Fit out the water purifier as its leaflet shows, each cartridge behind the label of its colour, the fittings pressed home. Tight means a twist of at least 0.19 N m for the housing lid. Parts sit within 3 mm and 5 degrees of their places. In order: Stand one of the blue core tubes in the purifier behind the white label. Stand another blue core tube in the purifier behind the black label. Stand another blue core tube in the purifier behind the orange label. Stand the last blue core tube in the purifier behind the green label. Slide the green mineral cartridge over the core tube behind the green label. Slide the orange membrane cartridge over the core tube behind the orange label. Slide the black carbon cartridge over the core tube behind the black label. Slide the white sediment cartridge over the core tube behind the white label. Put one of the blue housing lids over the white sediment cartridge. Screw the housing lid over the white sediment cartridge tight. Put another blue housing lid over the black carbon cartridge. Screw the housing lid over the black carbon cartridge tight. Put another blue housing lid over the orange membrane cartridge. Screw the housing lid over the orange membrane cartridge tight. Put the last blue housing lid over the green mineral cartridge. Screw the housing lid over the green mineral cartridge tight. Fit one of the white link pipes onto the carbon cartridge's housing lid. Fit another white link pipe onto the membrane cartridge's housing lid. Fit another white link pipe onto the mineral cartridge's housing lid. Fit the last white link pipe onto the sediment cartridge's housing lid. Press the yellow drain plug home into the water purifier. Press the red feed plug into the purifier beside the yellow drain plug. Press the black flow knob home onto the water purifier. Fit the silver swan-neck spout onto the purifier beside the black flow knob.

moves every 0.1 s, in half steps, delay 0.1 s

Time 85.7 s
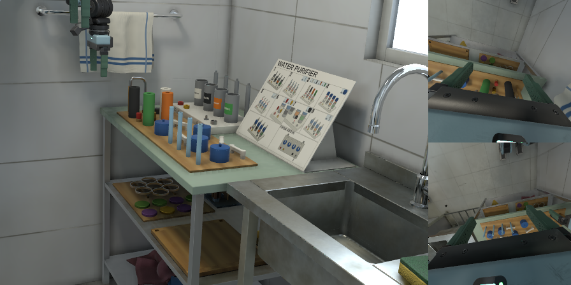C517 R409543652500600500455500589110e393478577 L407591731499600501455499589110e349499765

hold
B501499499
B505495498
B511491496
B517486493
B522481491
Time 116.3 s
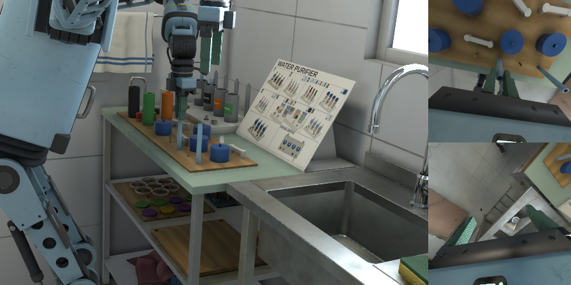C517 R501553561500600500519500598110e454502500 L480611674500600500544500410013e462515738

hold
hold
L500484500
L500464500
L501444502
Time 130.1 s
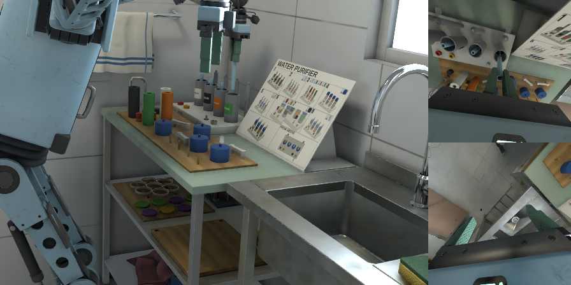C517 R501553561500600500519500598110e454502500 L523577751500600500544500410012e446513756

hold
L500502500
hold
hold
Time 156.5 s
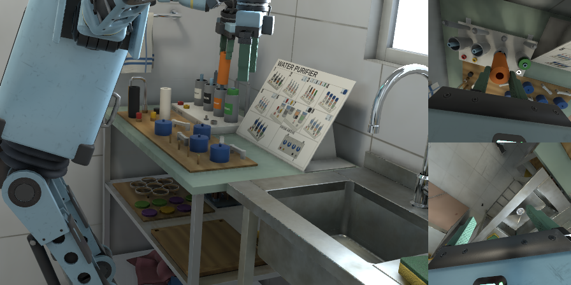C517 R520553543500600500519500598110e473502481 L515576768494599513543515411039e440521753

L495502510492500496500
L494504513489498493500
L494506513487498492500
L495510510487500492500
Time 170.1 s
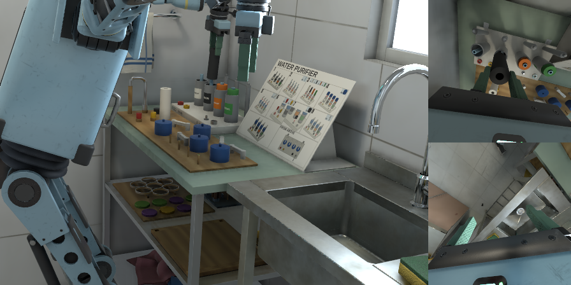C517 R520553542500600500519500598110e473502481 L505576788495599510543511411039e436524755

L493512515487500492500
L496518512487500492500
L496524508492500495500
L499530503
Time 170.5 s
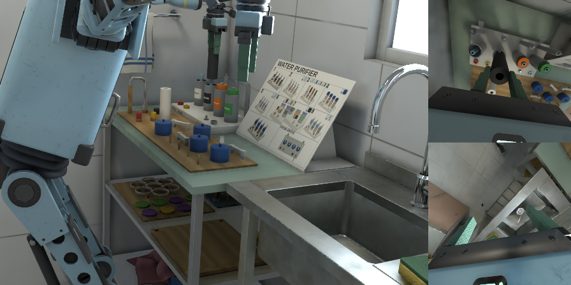C517 R519553542500600500519500598110e473502481 L504576790500600500544500410039e436525755

L501536502
L499542503
L497548503
L494552502
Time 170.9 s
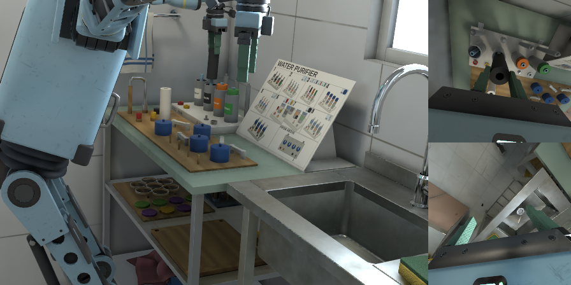C517 R519553542500600500519500598110e473502481 L505576790502600502544501410039e435525755

L494552502
L497534503494500502490
L499500498497500499490
L499500496500500500490
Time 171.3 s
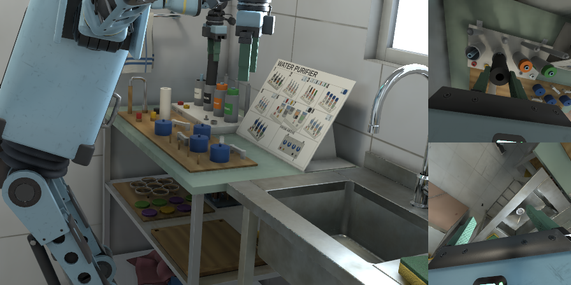C517 R520553543500600500519500598110e473502481 L504582791500600500544500410039e435528755

hold
hold
hold
hold
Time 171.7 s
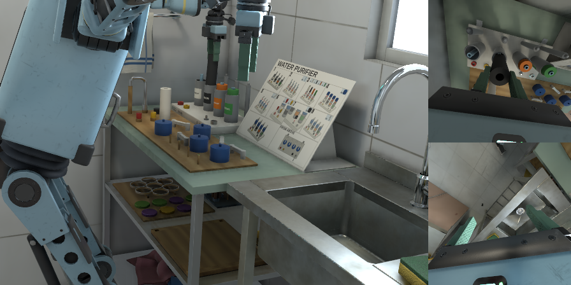C517 R520553543500600500519500598110e473502481 L504582790500600500544500410039e435527755

hold
hold
L500516500498500501500
L500534500
L500562500
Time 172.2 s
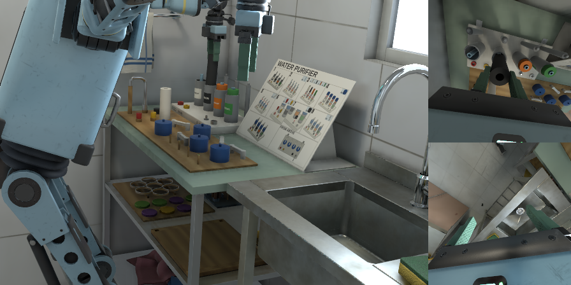C517 R519553542500600500519500598110e473501481 L504582790501600500544500410039e435528755

L500594500
L496616499
L505506507498500501500
hold
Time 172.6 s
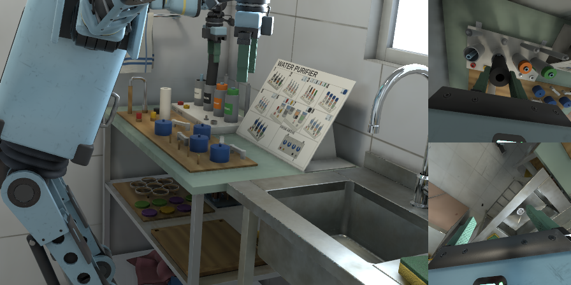C517 R519553542499600500519500598110e473502481 L505584791501600500544500410039e436528755

hold
hold
hold
L497492499504500494513
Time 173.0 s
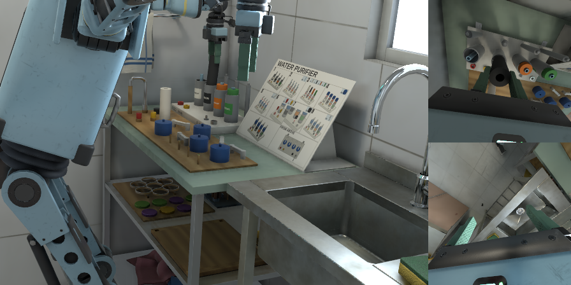C517 R520553543500600500519500598110e473502481 L506584791502600500544499410039e436528755

L495486498505500492500
L495482498
L497488499
L500494500
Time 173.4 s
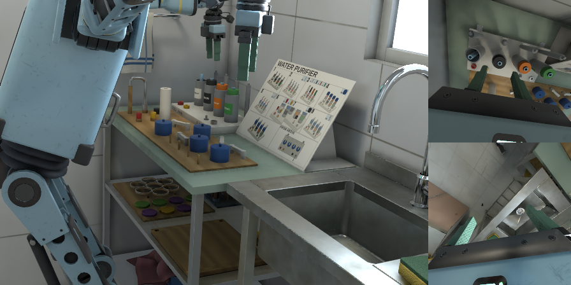C517 R520553543500600500519500598110e473502481 L505581791506600503544500410052e431528756

hold
hold
hold
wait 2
L499504498
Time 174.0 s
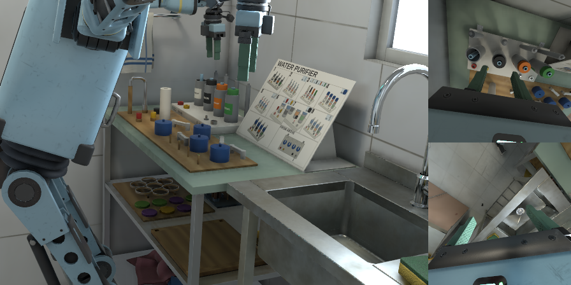C517 R520553543500600500519500598110e473502481 L505581791506600503544500410052e431528756

hold
hold
hold
L498484501
L495468498500500500510
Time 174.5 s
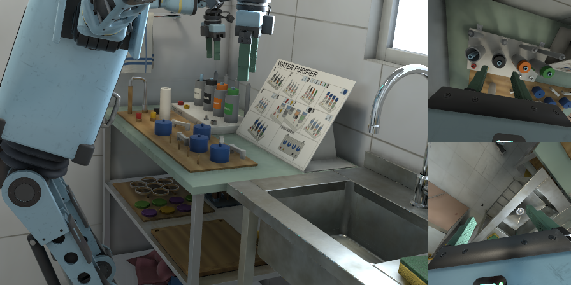C517 R520553543500600500519500598110e473502481 L504581791506600503544500410052e431527756

L478462487
L457466475
L431486463499500503500
L411508453498500505500
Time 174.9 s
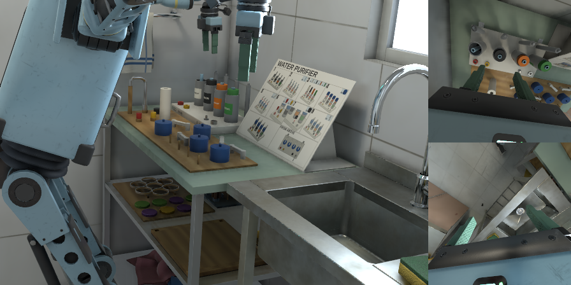C517 R520553543500600500519500598110e473502481 L498573787506600503544500410062e420527758

L402530446498500505500
L401542444496500506500
L404554445496500506500
L410566452
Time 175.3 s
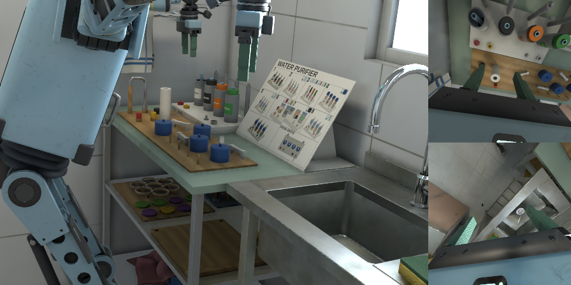C517 R520553543500600500519500598110e473502481 L477580776502600502544500410062e397532758

L429576462497500503500
L452578473
L476566485
L492548495
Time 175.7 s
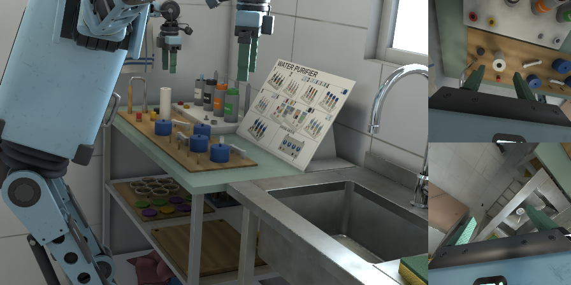C517 R520553543500600500519500598110e473502481 L463596769501600500544500410062e386533755

L498528501
L500514500
L500506500
hold
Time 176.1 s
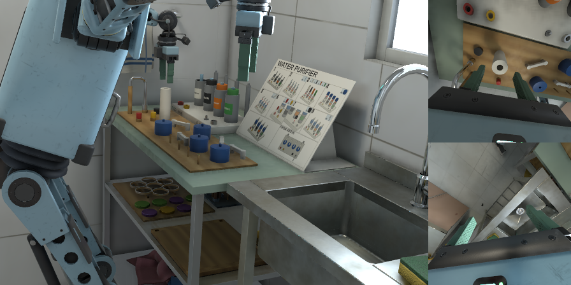C517 R520553543500600500519500598110e473502481 L462601769500600500544500410062e387533755

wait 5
L500498500
hold
hold
hold
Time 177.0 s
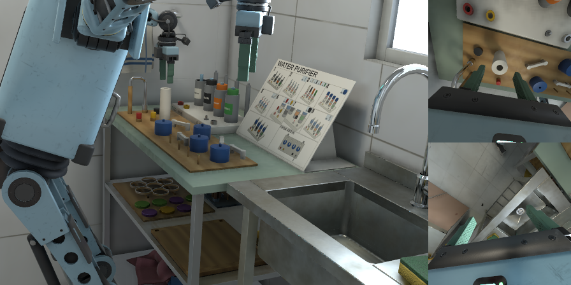C517 R520553543500600500519500598110e473502481 L462601769501600500544500410062e387533755

L499518498501502502500
L499536498
L499542498
L500538500
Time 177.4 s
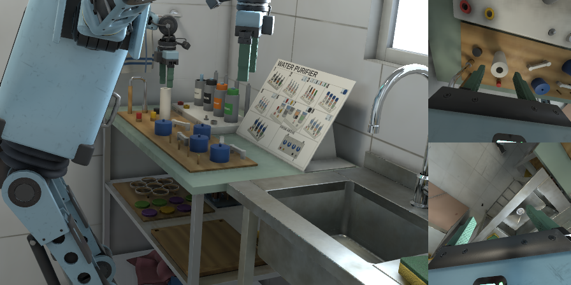C517 R520553543500600500519500598110e473502481 L462607769500600500543500410062e388533755

L500528500
L498516501
L500506500
L500502500
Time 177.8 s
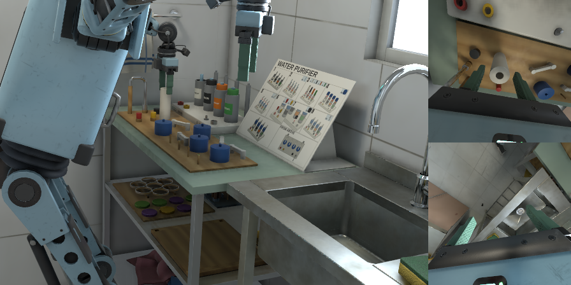C517 R520553543500600500519500598110e473502481 L462611769500600500543500410062e389533756

hold
L500500500500500500460
L500500500500500500460
L500500500500500500460
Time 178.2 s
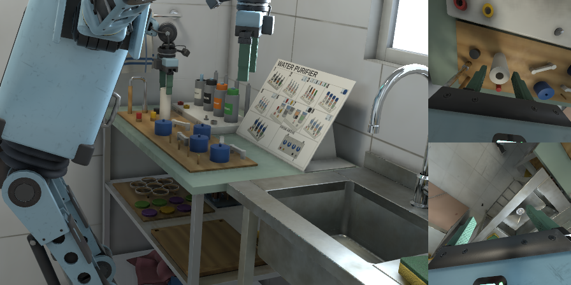C517 R520553543500600500519500598110e473502481 L462612769500600500543500410040e389533756

L500500500500500500460
hold
hold
L500482500
L501460502
